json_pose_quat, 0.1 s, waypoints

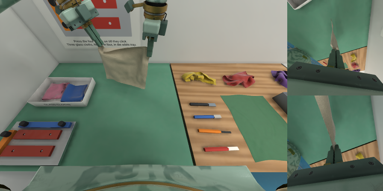R 537 -25 1068, 1 6 -100, 98 -20 0, 2. L 580 184 1089, -9 -36 -93, 81 -57 15, 2. Base. Head 0 55. Camera 168 0 1290, 57 0 -82, 0 -100 0
{"right": {"position": [0.537, -0.025, 1.068], "rotation": [0.020, -0.774, -0.632, -0.022], "gripper": 0.002}, "left": {"position": [0.580, 0.184, 1.089], "rotation": [0.146, 0.879, 0.438, -0.121], "gripper": 0.002}, "base": [0.000, 0.000, 0.000], "head": [-0.001, 0.960]}

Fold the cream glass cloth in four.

{"right": {"position": [0.533, -0.024, 1.051], "rotation": [0.020, -0.774, -0.633, -0.022], "gripper": 0.000}, "left": {"position": [0.585, 0.184, 1.061], "rotation": [0.172, 0.853, 0.469, -0.148], "gripper": 0.004}, "head": [-0.004, 0.961]}
